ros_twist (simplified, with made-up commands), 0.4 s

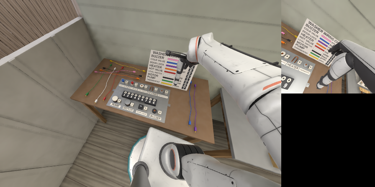R 525 118 300, 0 0 -100, 100 0 0, 136, tips 21 -15 175, 30 148 177, 6 149 178, -18 150 173, -40 147 146. Base. Head 22 56. Camera 7 180 751, 51 21 -83, 37 -93 0

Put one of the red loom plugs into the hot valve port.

twist: {linear: {x: 0.000, y: 0.002, z: -0.001}, angular: {x: 0.00, y: 0.00, z: 0.00}}
gripper: {position: 0.136}
thumb: {thumb_x: 0.000, thumb_y: 0.000, thumb_z: 0.000}
index: {index_x: 0.000, index_y: 0.000, index_z: 0.000}
middle: {middle_x: 0.000, middle_y: 0.000, middle_z: 0.000}
ring: {ring_x: 0.000, ring_y: 0.000, ring_z: 0.000}
little: {little_x: 0.000, little_y: 0.000, little_z: 0.000}
cmd_vel: {linear: {x: -0.017, y: 0.130}, angular: {z: 0.005}}
head: {pan: 0.00, tilt: 0.00}
